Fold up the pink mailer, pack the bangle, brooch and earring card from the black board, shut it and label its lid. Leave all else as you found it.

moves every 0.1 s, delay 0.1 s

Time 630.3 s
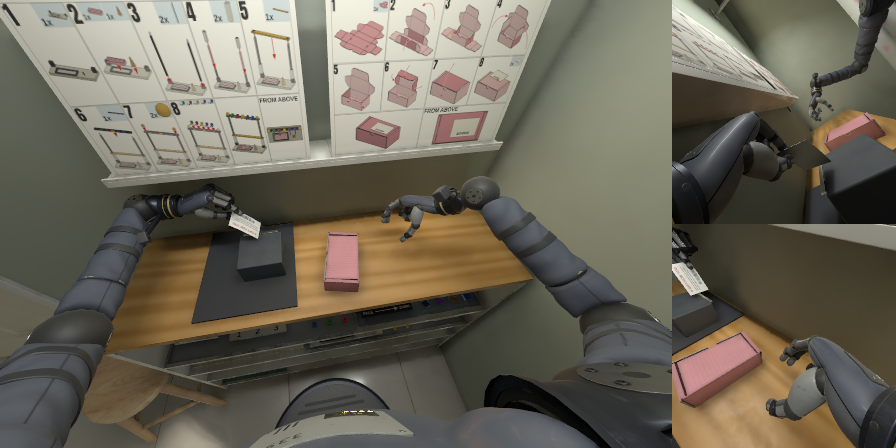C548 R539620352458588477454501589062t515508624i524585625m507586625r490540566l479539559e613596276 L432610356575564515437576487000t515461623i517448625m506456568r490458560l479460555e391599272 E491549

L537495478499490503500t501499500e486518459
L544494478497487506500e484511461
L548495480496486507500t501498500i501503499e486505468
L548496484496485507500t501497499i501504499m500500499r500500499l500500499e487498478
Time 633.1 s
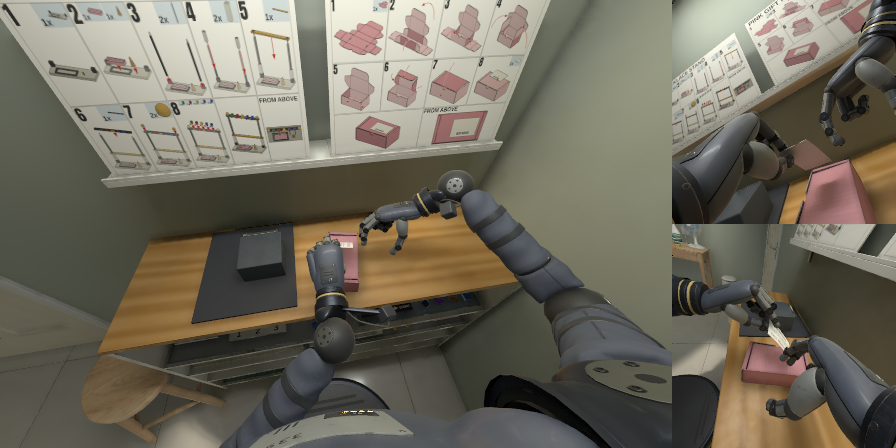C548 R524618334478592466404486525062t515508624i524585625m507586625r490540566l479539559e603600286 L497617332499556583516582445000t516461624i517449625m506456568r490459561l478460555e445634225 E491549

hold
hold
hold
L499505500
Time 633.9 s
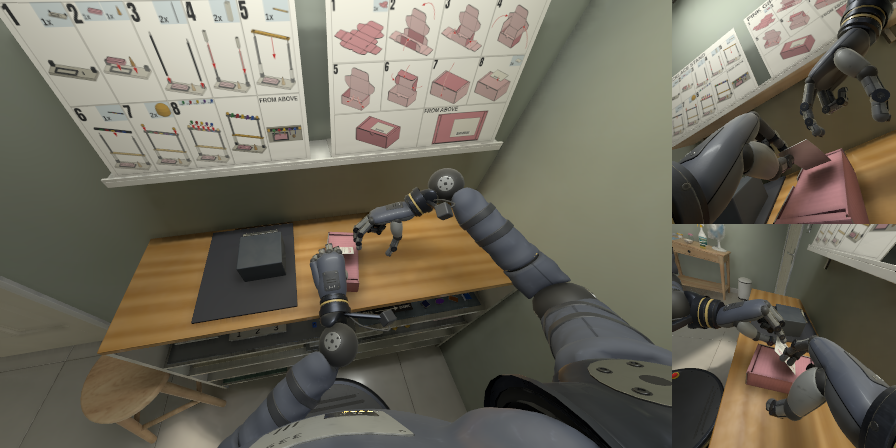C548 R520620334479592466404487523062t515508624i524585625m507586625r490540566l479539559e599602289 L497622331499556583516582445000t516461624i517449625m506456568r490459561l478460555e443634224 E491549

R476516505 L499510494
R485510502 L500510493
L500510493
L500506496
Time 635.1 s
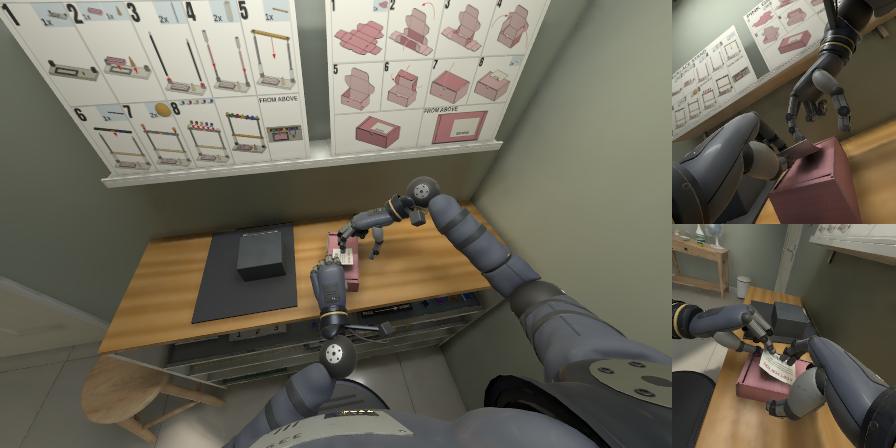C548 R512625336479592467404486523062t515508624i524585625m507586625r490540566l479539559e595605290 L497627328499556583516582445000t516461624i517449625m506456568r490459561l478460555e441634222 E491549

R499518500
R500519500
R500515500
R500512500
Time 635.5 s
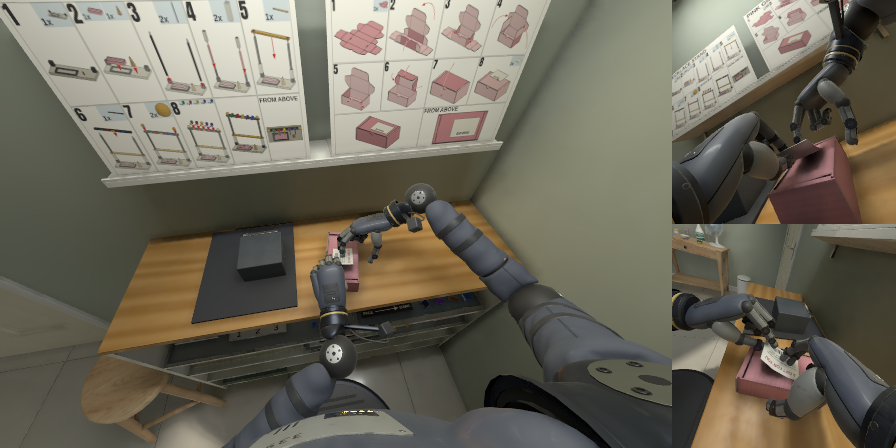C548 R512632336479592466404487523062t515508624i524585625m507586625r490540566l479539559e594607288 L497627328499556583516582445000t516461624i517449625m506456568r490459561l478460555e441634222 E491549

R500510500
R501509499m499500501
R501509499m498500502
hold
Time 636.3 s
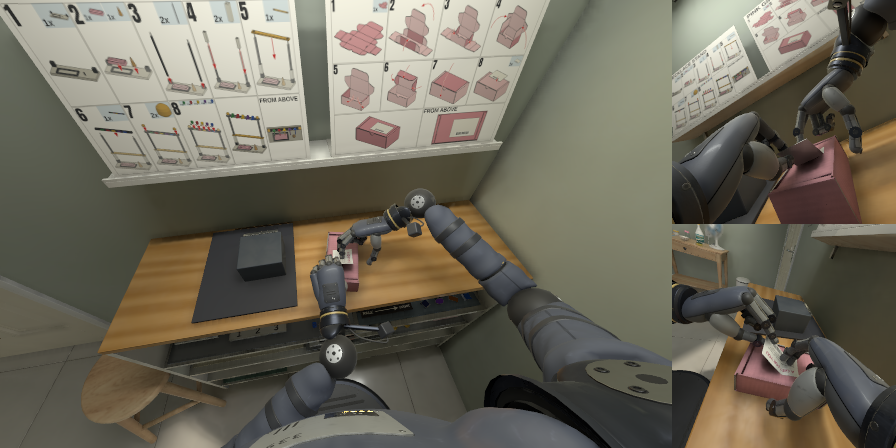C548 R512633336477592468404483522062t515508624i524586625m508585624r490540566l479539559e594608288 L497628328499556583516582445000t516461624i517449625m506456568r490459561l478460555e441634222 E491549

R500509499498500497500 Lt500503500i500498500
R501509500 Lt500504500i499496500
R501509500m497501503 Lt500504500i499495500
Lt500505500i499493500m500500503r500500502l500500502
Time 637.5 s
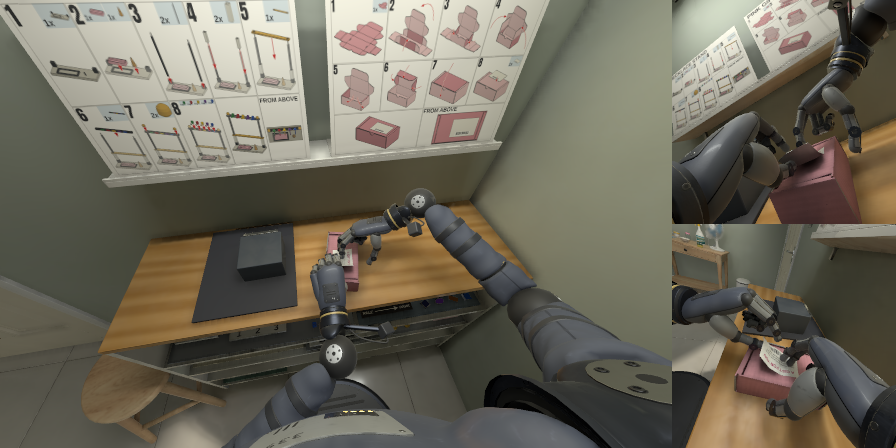C548 R512633336476592468404483522062t515508624i524585625m507585625r490540566l479539559e594608288 L497628328499556583516582445008t516472624i516440625m506457574r490460566l479461559e441634222 E491549

L498502487
Rm496502502 L498501482t496498500
L498500478t496497500i500499500
Rm496496501 L499500477t497493498i501506498r500500499
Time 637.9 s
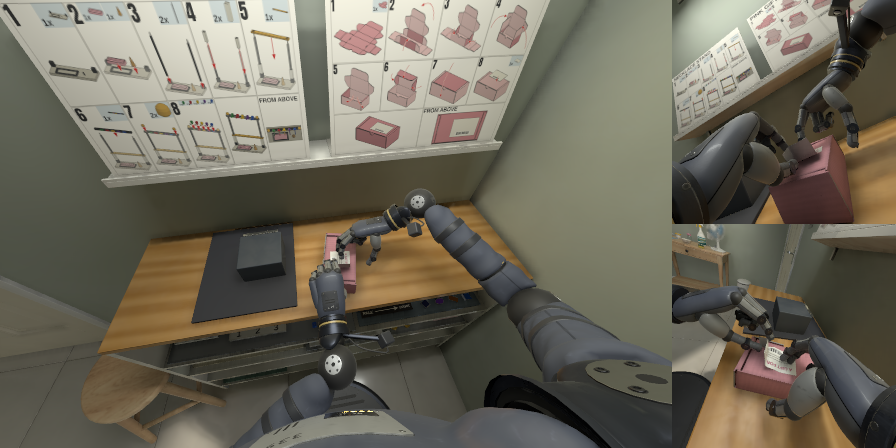C548 R512633336476591467404483522065t515508624i524585625m507591626r490540566l479539559e594608288 L497628322499556583517582445007t519470625i516439625m506456574r490460566l479461559e439633217 E491549

Rm495494501 L500499483t497485495i502515495m500500497r500500497l500500498
Rm496491500 Lt501482494i503518494l501500497
Rm496489500 Lt501490497i502510497m500500497r500500497
Rm497488500 Lt501500500i500500501m500500497r500500497l501499497
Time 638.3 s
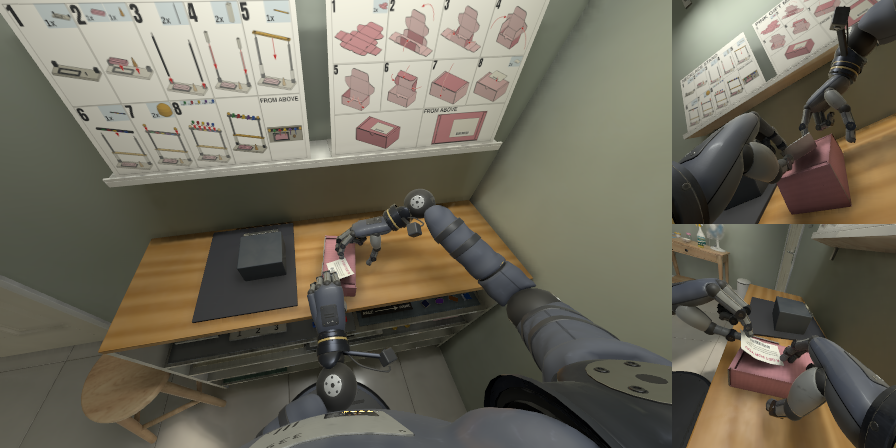C548 R512633336476591467404483522066t515508624i524585625m506592626r490540566l479539559e594608288 L496628317499556583516582445000t516460622i518449623m507456571r490460563l479461557e438633214 E491549

Rm497487500 Lt500502501i499498501m500500497r500500497
Rm497486500 Lt500503501i499496501m500500497r500500497l500500498
Rm497485499 L501501502t500504501i499496501m500500497r500499498l500500498
Rm498484499 L501502503t499506502i498492502m500499504r500500504l500500503
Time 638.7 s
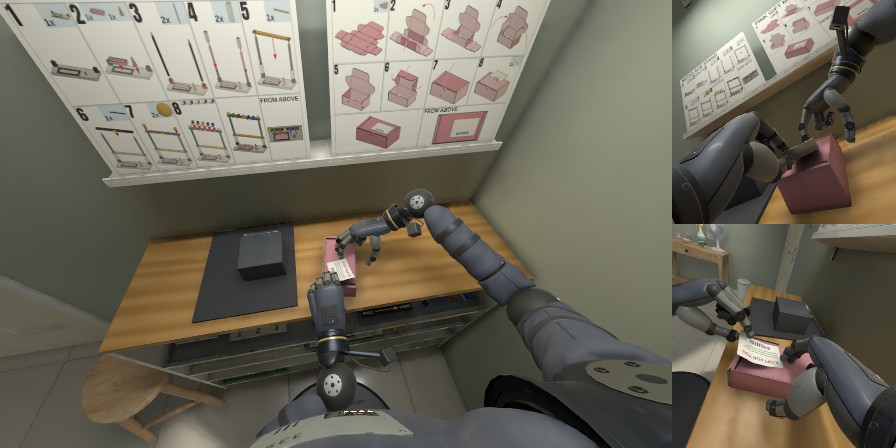C548 R511633336476591467404483522065t515508624i524585625m506592626r490540566l479539559e594608288 L497628317499556583516582445000t516463623i517446624m507456568r490460560l479460554e438633214 E491549

Rm498483499 Lt499506502i499494502l500500504
Rm498483499
Rm498482498 Lt500503501m500500502r500500502
Rm498481498 Lt500501500m500500501r500500502l500500501
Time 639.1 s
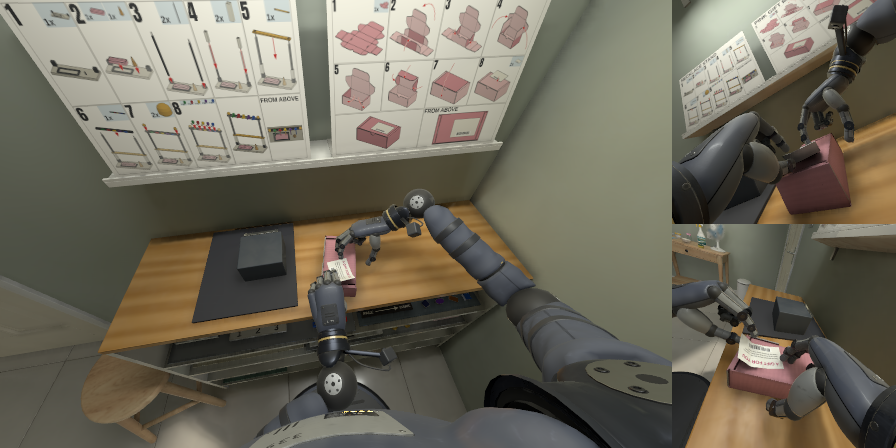C548 R511633336476591467404483522065t515508624i524585625m506590625r490540566l479539559e594608288 L497628317499556583516582445006t515469625i516440626m507455572r490460564l479460558e438633214 E491549

Rm498481498 Lm500501501
Rm498489500 Lm500501501
Lt499499500l500501501
Rm498490500
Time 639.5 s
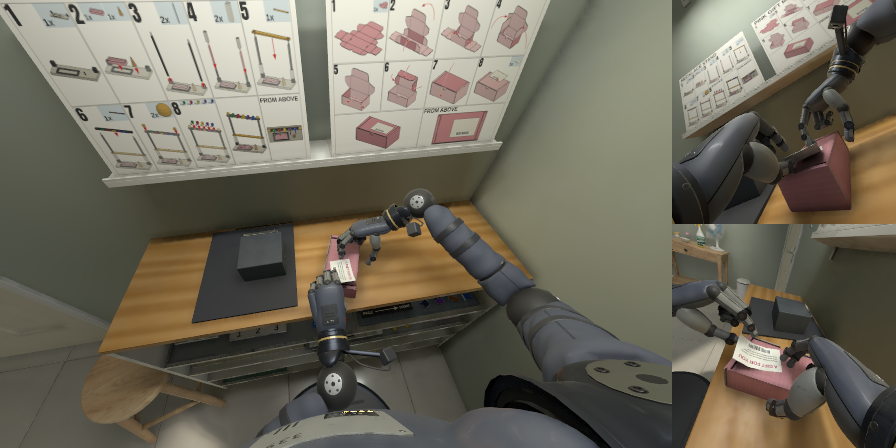C548 R512633336476592467404483522060t515508624i524585625m506582624r490540566l479539559e594608288 L497628317499556583516582445006t516469625i516440626m507456574r490460566l479460559e438633214 E491549

Rm498492501 Lt499499500
Lt499499500i500506500
Rm498493501
Rm498494501 Li501507499
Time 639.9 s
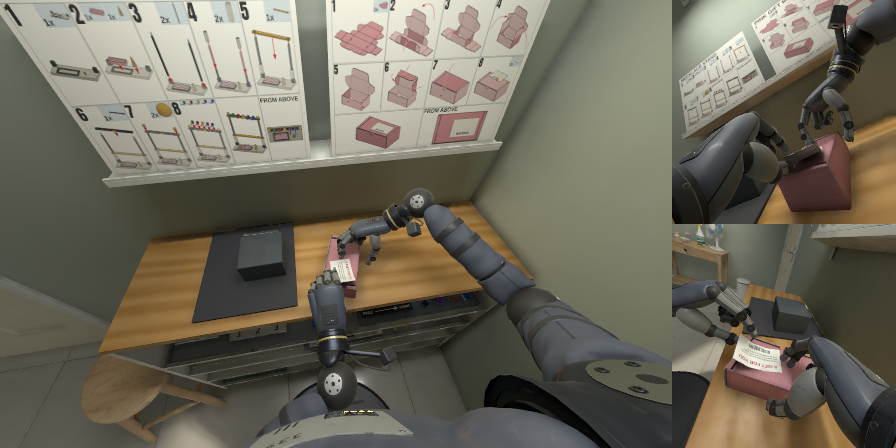C548 R511633336476592468404483522060t515508624i524585625m506582625r490540566l479539559e593608288 L497628317499556583516582445004t515468625i516442626m507457574r490460566l478461560e438633214 E491549

Lt500496499
Rm499495501 Lt500493498i501504498m500500499r500499498l501499498
Rm499496501 Lt500494498m500500497r500500497
Rm499497502 Li500502499l501500497
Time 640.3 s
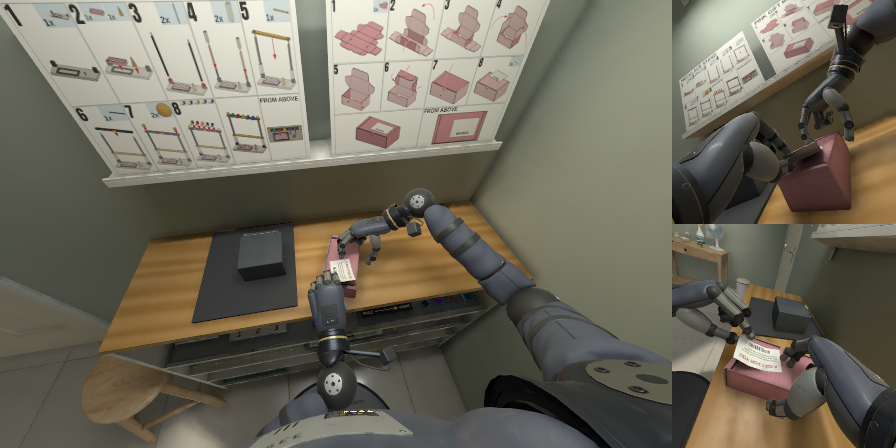C548 R512633336476592468404483522060t515508624i524585625m506582625r490540566l479539559e594608288 L497628317499556583516582445000t516463624i517449624m507457573r490459564l479460558e438633214 E491549

Lm500500497r500500497l500500498
Rm498498502 Lm500500497l500500498
Rm498498502
Lr499499499l500499499
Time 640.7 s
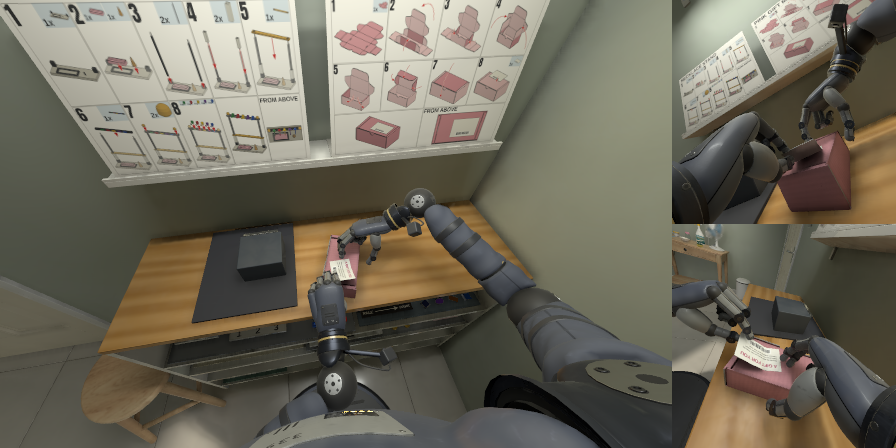C548 R512633336476592468404483522061t515508624i524585625m507583625r490540566l479539559e594608288 L496628317499556583516582445000t516463623i517449624m507456569r491460562l479460556e438633214 E491549

Rm498499501
hold
Rm498500501
Rm498500502
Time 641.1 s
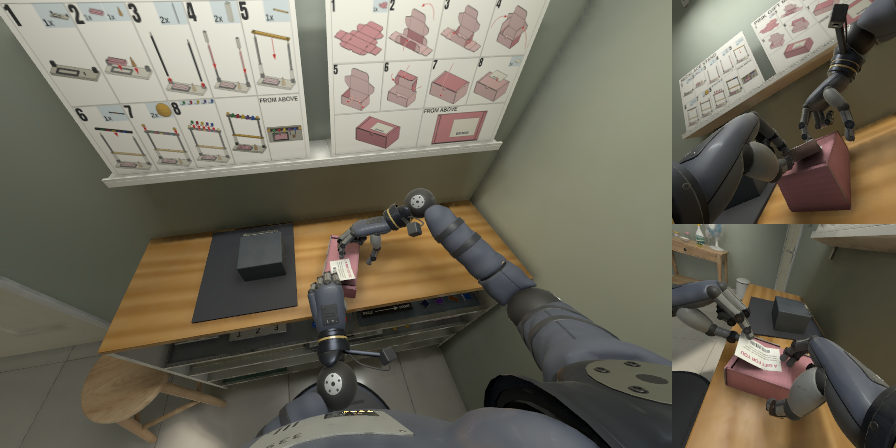C548 R512633336476592468404483522061t515508624i524585625m507583625r490540566l479539559e594608288 L496628317499556583516582445000t516463623i517449624m507457569r490459561l479460555e438633214 E491549

Rm497501502
hold
Rm497501502
Rm498502502
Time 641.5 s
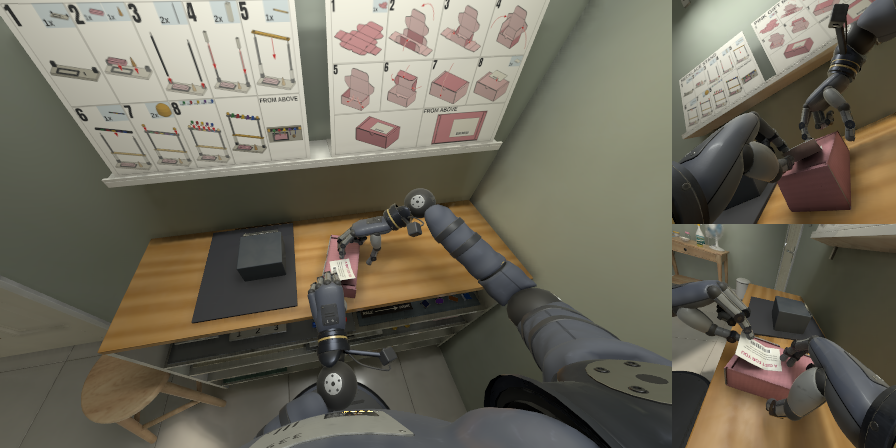C548 R512633336477592468404483522061t515508624i524585625m506584625r490540566l479539559e594608288 L496628317499556583516582445000t516463623i517449624m507457569r490459561l479460555e438633214 E491549

hold
L499500501
Rm498503502
Rm498503503
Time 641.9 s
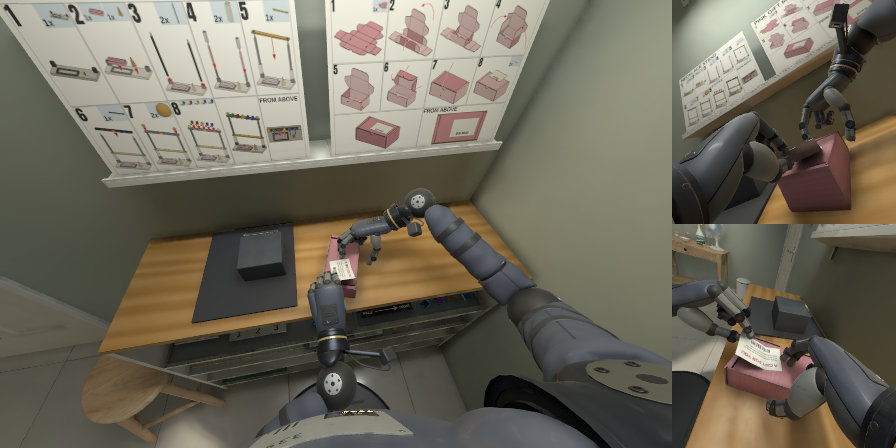C548 R512633336477592468404483522062t515508624i524585625m506584625r490540566l479539559e593608288 L496628317499556583516582445000t516463623i517449624m507457569r490459561l479460555e438633214 E491549

hold
hold
Rm497504502 L499497501
L500492502
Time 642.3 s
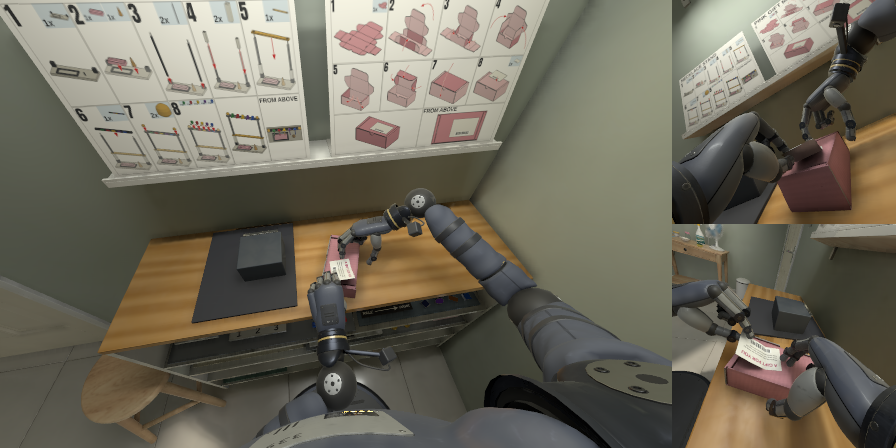C548 R512633336476592468404483522062t515508624i524585625m506584625r490540566l479539559e594608288 L496628317499556583516582445000t516462623i517449624m507457569r490459561l479460555e438633214 E491549

L500488503
L500487505t500499500i500502500
Rm498504502 L500486506
Rm498505502 L501486506
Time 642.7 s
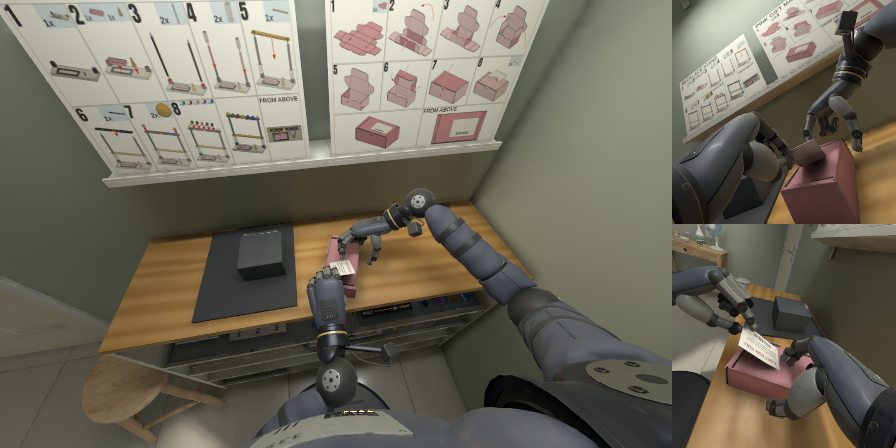C548 R512633336477592468404483522062t515508624i524585625m506585625r490540566l479539559e594608288 L496622319499556583516582445000t516463624i517449625m507457568r490459561l479460555e440633215 E491549

L501485506t500498500
L500485507
L500490506
Lt500497499i500502499
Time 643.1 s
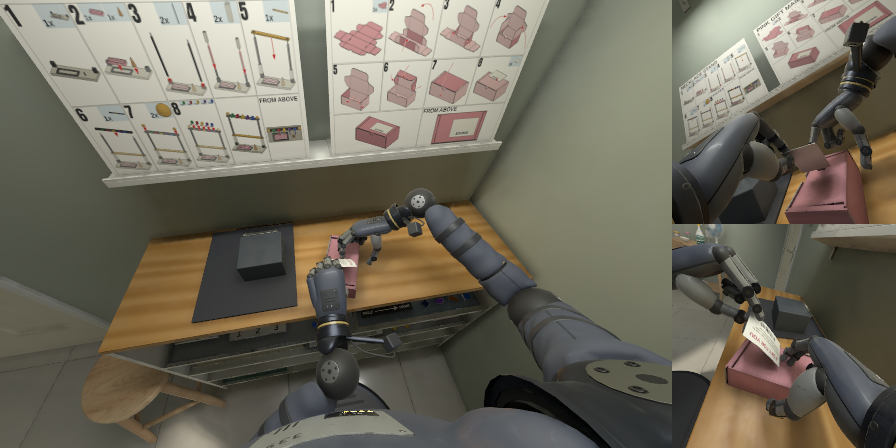C548 R512633336477592468404483522062t515508624i524585625m506585625r490540566l479539559e594608288 L497616321499556583516582445000t516463624i517449625m507457568r490459561l479460555e443633216 E491549

L499500501
Rm497505502
Li500503499
R501502499499500496500m497506502
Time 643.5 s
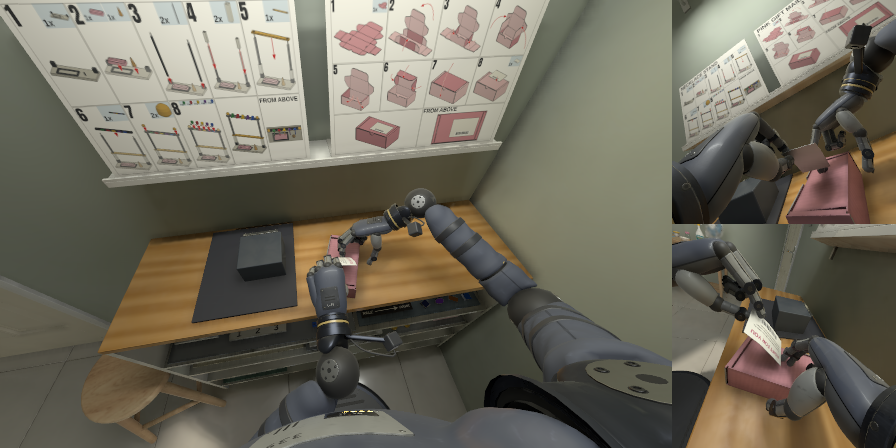C548 R512633336477592468404484522062t515508624i524585625m506585625r490540566l479539559e594608288 L497616320499556583516582445000t515462624i517449625m507457568r490459561l479460555e443633216 E491549

R503492498501501495500
R507489497505503493500
R512490494510504491500m501498499
R515494491513505490500m503496498 L499500503501503499500
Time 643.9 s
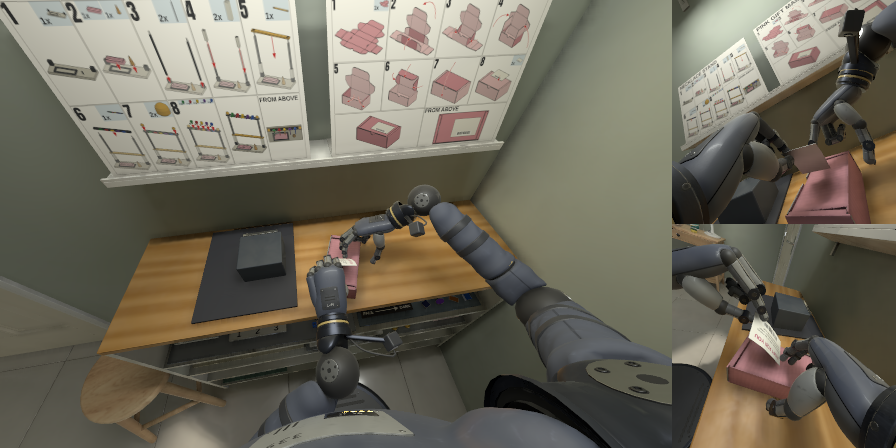C548 R517629334486597479404492526064t515508624i524585625m504589627r490540566l479539559e599605286 L497616320499556583516582445000t515462624i517449625m507457568r490459561l479460555e443633215 E491549

R516496491513505490500m503496498 L497501510501508497500
R515497492513505490500 L494504515501512495500e471501515
R514498492513505491500m500499500 L493506517501514494500
R510499494509504494500 L493508514501511495500
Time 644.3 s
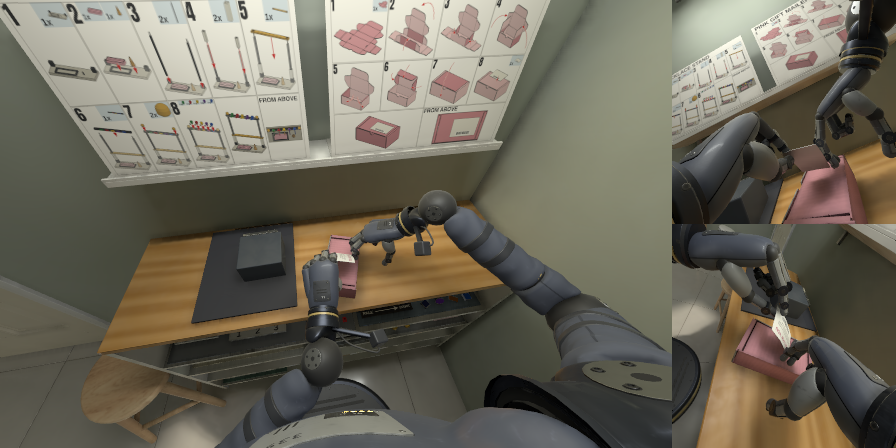C548 R524628331499600498405499532062t515508624i524585625m506586625r490540566l479539559e608600280 L495618327518554582512582444000t515462624i517449625m507457568r490459561l479460555e433633221 E491549

R504499497504501497500 L496510508501507496500
L499512501500504498500
L499512497
L499513494
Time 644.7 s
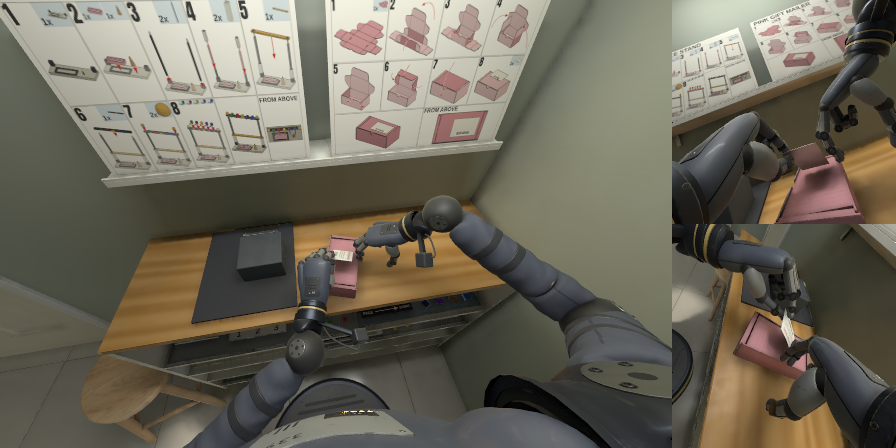C548 R524628331500600500405500533062t515508624i524585625m506586625r490540566l479539559e609600280 L495622327523554581512581443000t515462624i517449625m507457568r490459561l479460555e427633221 E491549

L499512492
L499512493
L500512496
L500509499t501498500
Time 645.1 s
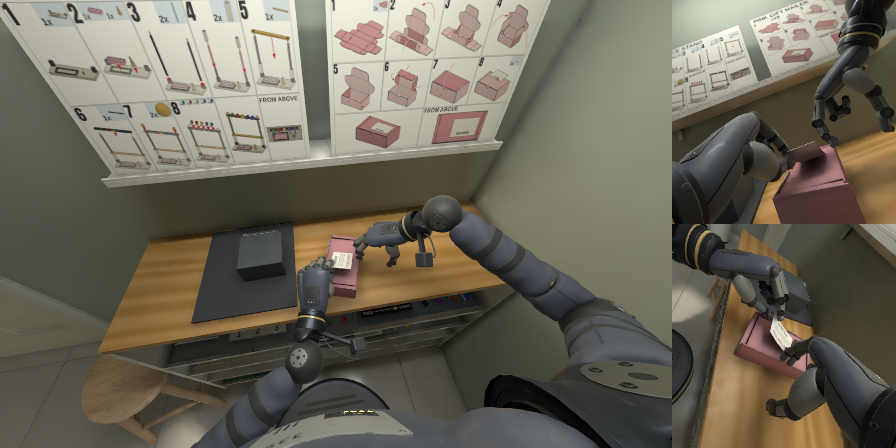C548 R524628331500600500405500533062t515508624i524585625m506586625r490540566l479539559e609600280 L494628325523553581512581443000t515462624i517449625m507457568r490459561l479460555e426632219 E491549

hold
hold
R500500500 L500500499
Rt502498500i499502500m499503500r500499500l501499500
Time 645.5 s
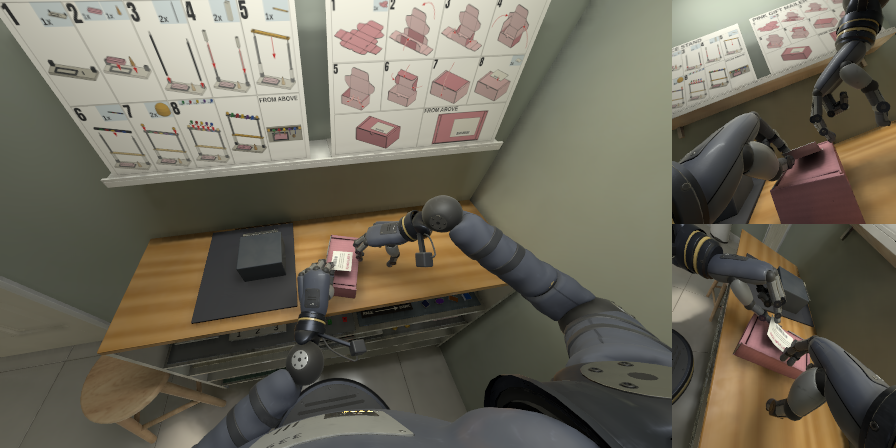C548 R524628331500600500405500533062t515508624i524585625m506586625r490540566l479539559e608600280 L494628325523553581512581443000t516462624i517449625m507457568r490459561l479460555e426632218 E491549

Rt502500501i499499500r500500501l501500501
Rt502499501i499503500
Rt501494500i499503500m499503500r500500501l500500501
Ri499503500r500500501l500500501
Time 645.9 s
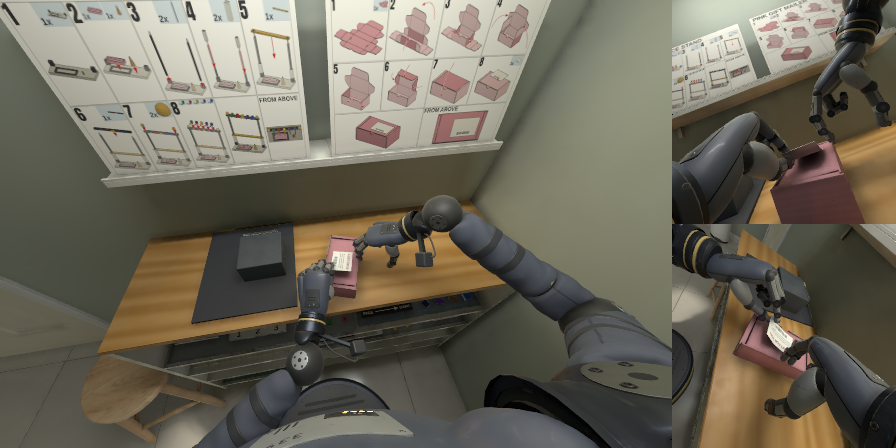C548 R524628331500600500405500533069t517505625i522588625m505590625r490540567l479538560e608600280 L494628325523553581512581443000t516462624i517449625m507457568r490459561l479460555e426632218 E491549

Rt501494500i499503500m500503500r500500501l500500501
Rt501494499i500503500m500503500r500500501l500500501
Rt501495500m500503500r500500501l500500501
Rt501494499i500503500m500503500r500500501l500500501
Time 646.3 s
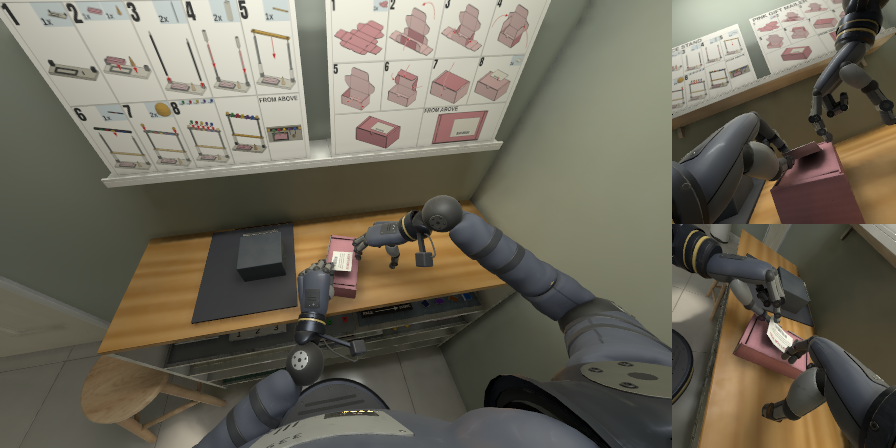C548 R524628331500600500405500532081t519497624i522592625m505593625r490540569l479538562e608600280 L494628325523554581512581443000t516462624i517449625m507457568r490459561l479460555e426632218 E491549

Ri500503500m500503500r500500501l500500501
Rt501495499m500503500r500500501l500500501
Ri500503500m500503500r500500501l500500501
Rt500497500i500503500m500503500r500500502l500500501
Rt506490498i501512497m500513498r499501506l499501504
R499501500t516479492i501518495m500518497r498503510l498502508
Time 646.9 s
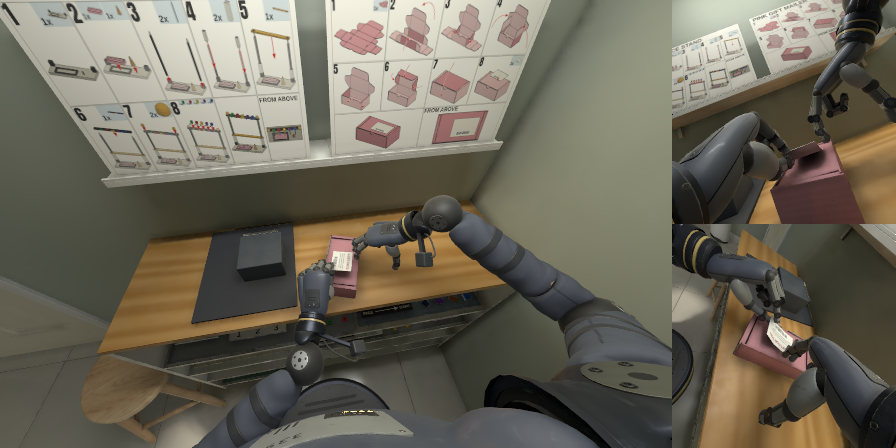C548 R524628331500600500405500533094t520490623i522598625m505600625r490540572l479538564e608600280 L494628325523553581512581443000t516462624i517449625m507457568r490459561l479460555e426632218 E491549

R498502500t516480490i501518494m500518496r498503510l498502508
R496503500t517484490i501517493m500518495r499505510l499503508
R496503500t516491491i501516491m500518493r500506510l500504508
Rt513496495i502515491m500515494r500507509l500505508
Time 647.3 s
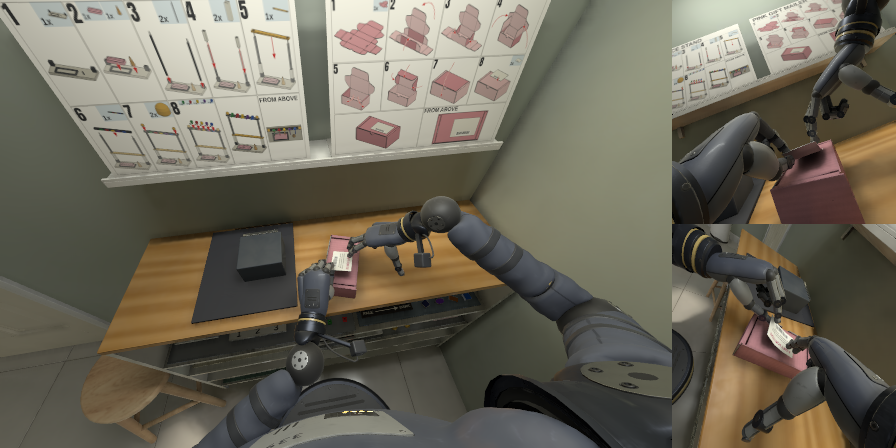C548 R523629331500600500405500533096t542471613i523621616m504624619r489545585l477542574e607601280 L494628325523554581512581443000t516462624i517449625m507457568r490459561l479460555e426632218 E491549

Rt515498494i501513491m500511495r500507509l500506508
Rt515498493i501508494m500508497r500508509l500507508
Rt516496490m500506497r500509508l500507507
Rt517498490i500499500m500502501r500504506l500504505
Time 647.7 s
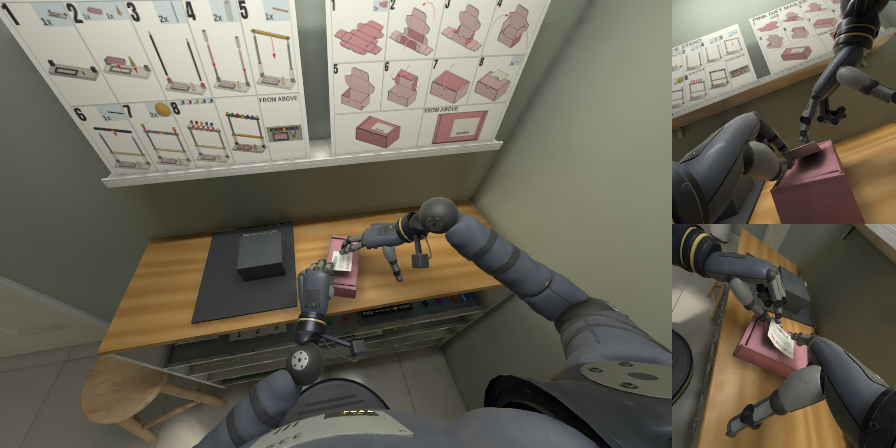C548 R523629331500600500405500533096t561471607i525634608m504637614r489554596l477549584e607601280 L494628325523553581512581443000t516462624i517449625m507457568r490459561l479460555e426632218 E491549

Rt516500490m500505498r500493502l501494501
Rt516500488i500500499m500505498r500504505l500502504
Rt516498485m500507495r500512507l500501504 Lt500497499
Rt515501486i500505496r500512507l500510506
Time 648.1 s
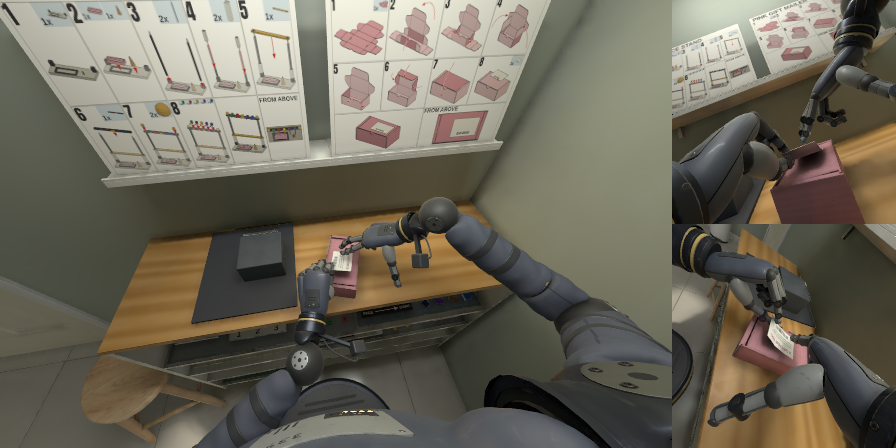C548 R523629331500600500405500533096t579473597i524629611m504642612r488555601l477549588e607601280 L494628325523553581512581443000t516462624i517449625m507457568r490459561l479460555e426632218 E491549

Rt514504487r500513506l500510506
Rt513504486i500503497r499514505l499511505
Rt511505488i501500500r499514504l498511505
Rt509504490i500499500r499515503l497512504
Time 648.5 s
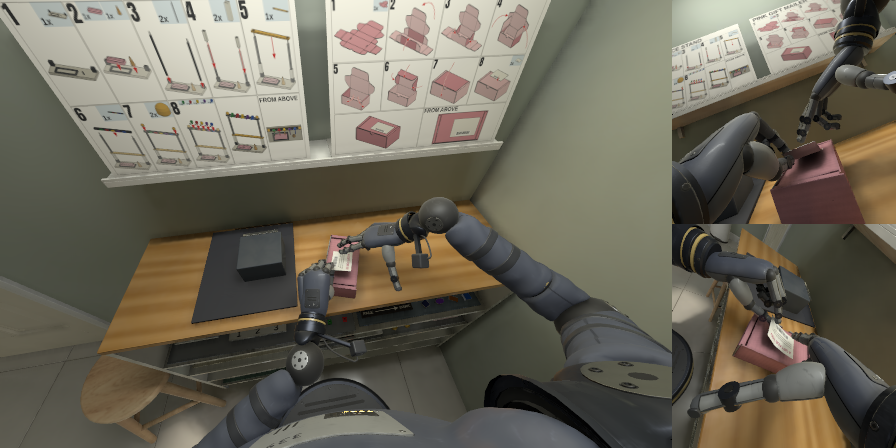C548 R523629331500600500405500533096t597478580i524633608m504645609r488573610l476561595e607601280 L494628325523554581512581443000t516462624i517449625m507457568r490459561l479460555e426632218 E491549

Rt508504491r499515502l497512503
Rt507504490r499515501l498513502
Rt509506486r499516500l498513501
Rt508505484r499516499l498513500
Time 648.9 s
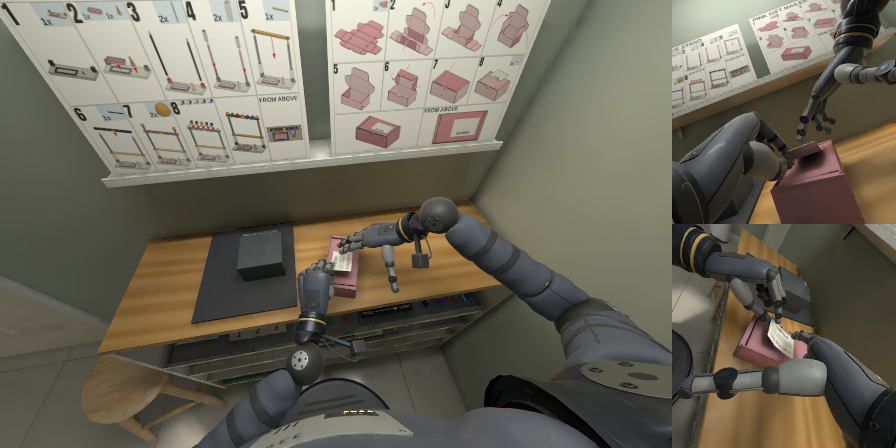C548 R523629331500600500405500533096t609485566i524633608m504645609r486594612l473578600e607601280 L494628325523554581512581443000t516462624i517449625m507457568r490459561l479460555e426632218 E491549

Rt507505487r499516497l497513499
R499502499501500500500t506506485r499514497l497513498 L500500500500501500500
R498505499503500500500t505506486r499511498l497513497 L500500500500502500500
R498507499505500500500t504505484r499507499l497513496 L499500500500503500500
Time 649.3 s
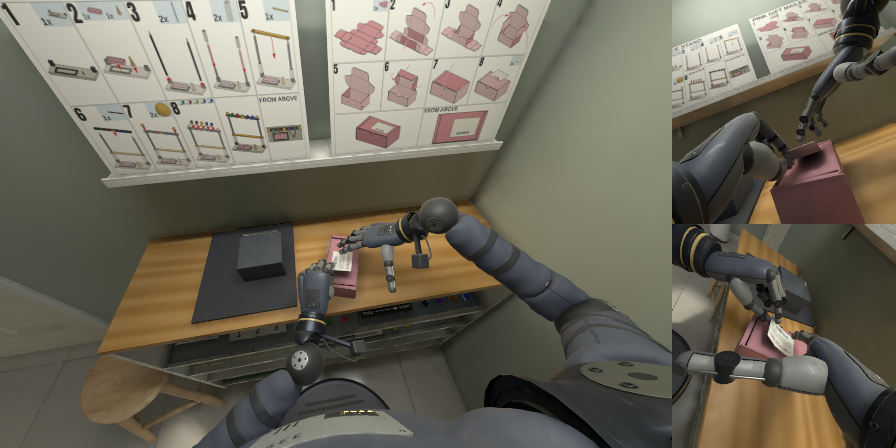C548 R522630331500600502405500533096t618494548i524633608m504645609r485612610l470595598e607601279 L494628325524554581511581443000t516462624i517449625m507457568r490459561l479460555e425632219 E491549

R498507499505500500500t503505487r499506500l497510497 L499500499500503500500
R499507499505500500500t503505488r500505500l497508497
R498506499505500500500t502504492r500505500l498506498
R499506499r500505499l498505498
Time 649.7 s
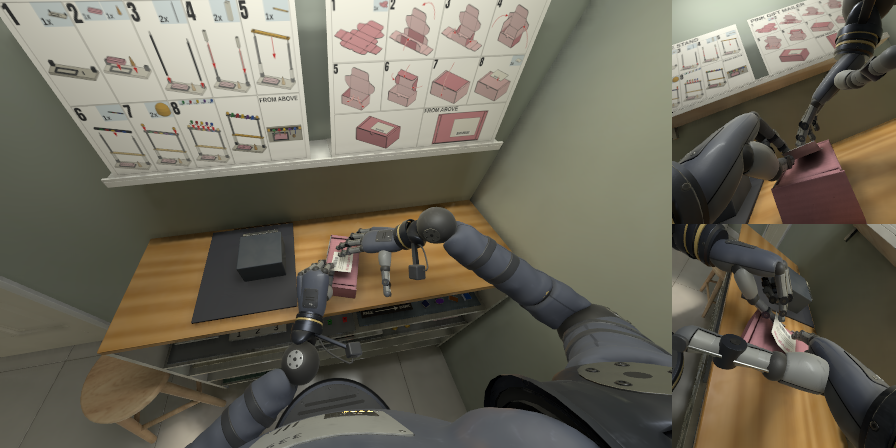C548 R522633331500600509405498532096t622501535i524633608m504645609r484619609l467606594e608602276 L494628324526554580509581443000t516462624i517449625m507457568r490459561l479460555e423632219 E491549

R499506500501501500500r500505499l499505499
R500507500r499505499l499504499
R500506500501500500500r499505499l499504499
R500506500r499505499l499505498
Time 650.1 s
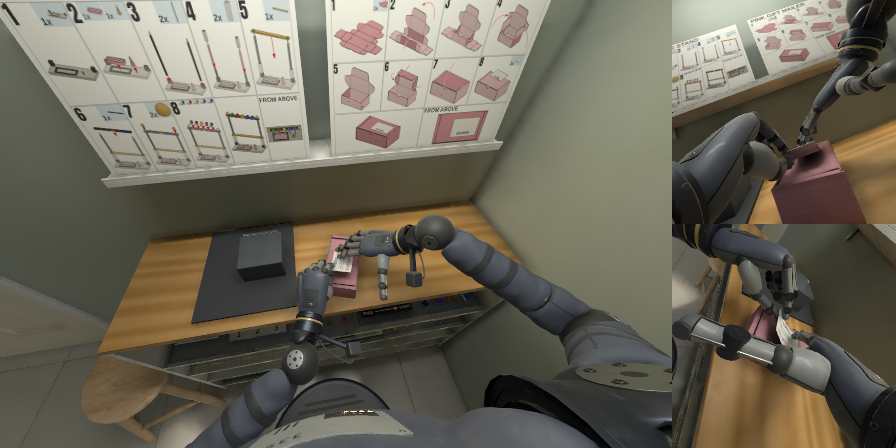C548 R521636331501599511406497533096t622502532i524633608m504645609r484626608l465613593e608603275 L494628324526554580509581443000t516462624i517449625m507457568r490459561l479460555e423632219 E491549

R500506500r500505498l499505497
R500504500r500505498l498505497
Ri500498502r500505498l498505496
Ri500494505r500505498l498504496
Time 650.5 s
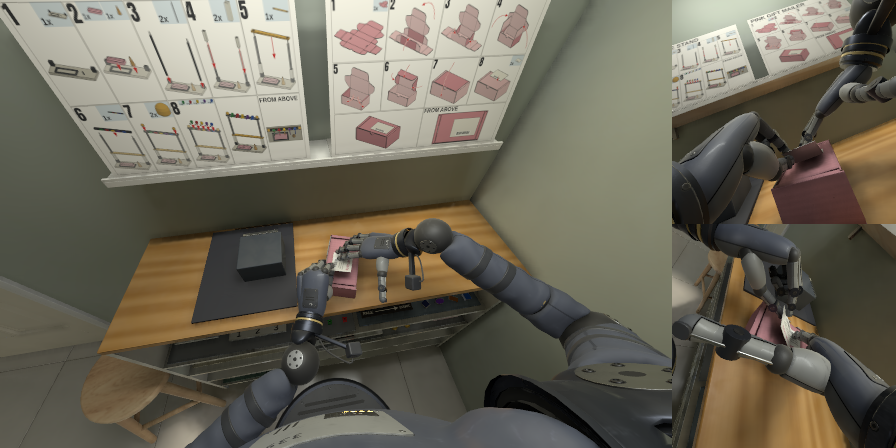C548 R521638331500599511406497533096t622502532i524633607m504645609r483633606l463619589e608604275 L494628324526554580509581443000t516462624i517449625m507457568r490459561l479460555e423632219 E491549

Rr500505498l499504496
R500501500i501494505r500505497
Ri501494505r499505496
Rr499505496
